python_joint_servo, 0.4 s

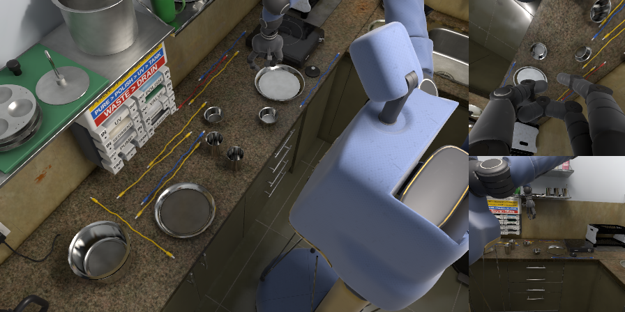R joints 132 41 -127 131 -72 8 132, 619 -267 389, 15 -15 -98, 76 65 1, 0, tips 0 -10 170, 15 28 178, -15 -26 119. Torso joints 858. Base. Camera -76 688 1502, 37 -41 -83, -74 -67 0
arm.servo_j([2.297, 0.713, -2.221, 2.289, -1.262, 0.144, 2.296])
arm.gripper.move(0.000)
arm.move_thumb(0.000, -0.010, 0.170)
arm.move_index(0.015, 0.028, 0.178)
arm.move_middle(-0.015, -0.026, 0.119)
torso.move(0.858)
base.move(0.000, 0.000, 0.000)

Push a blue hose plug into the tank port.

arm.servo_j([2.281, 0.892, -2.342, 2.307, -1.281, -0.040, 2.310])
